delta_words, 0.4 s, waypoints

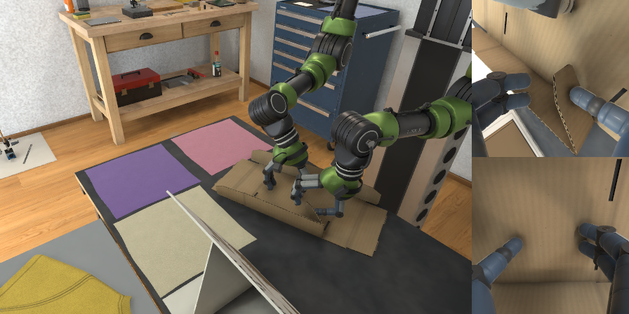R 144 598 703, -1 100 0, -88 0 47, 64, tips 0 -41 146, 12 40 146, -12 40 146. L 174 573 601, -57 81 14, 79 59 -19, 39, tips 0 29 130, 12 -27 130, -12 -27 130. Base. Camera 617, 1 58 82, 100 -1 0

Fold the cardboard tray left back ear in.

R right 2 down 14 away 2 tipright 1 open 4t500497500i500501500m500501501 L right 15 near 1 tipaway 0 close 1t500500500i500500500m500500500
